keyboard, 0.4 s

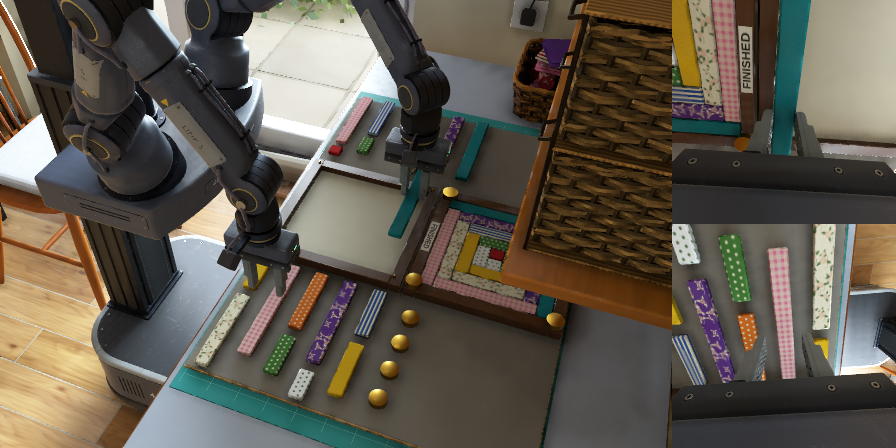R -123 889 758, 0 100 0, -93 0 37, 41. L 141 887 988, 0 100 0, -93 0 37, 24. Camera 1716, -1 70 71, 100 1 0

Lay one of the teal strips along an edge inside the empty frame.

L> s6 x24
